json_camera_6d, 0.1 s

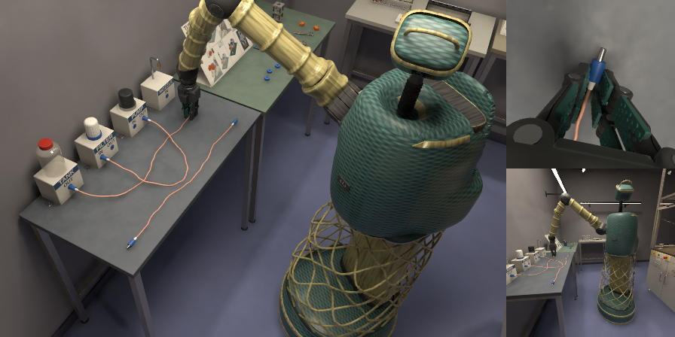R -267 -238 1948, -4 65 76, 89 37 -27, 14. Camera 1298, 5 -68 -73
{"arm": {"position": [-0.267, -0.238, 1.948], "rotation": [0.451, -0.663, 0.598, 0.891, 0.365, -0.268], "gripper": 0.014}}

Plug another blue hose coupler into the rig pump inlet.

{"arm": {"position": [-0.267, -0.241, 1.945], "rotation": [0.440, -0.667, 0.601, 0.897, 0.357, -0.260], "gripper": 0.001}}
